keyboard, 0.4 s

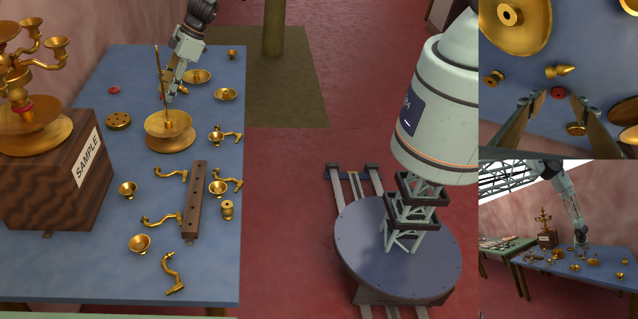R -284 753 1230, -47 86 -19, 38 0 -92, 68. Base. Camera 784, 0 67 74, 100 0 0

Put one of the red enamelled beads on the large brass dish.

> x40
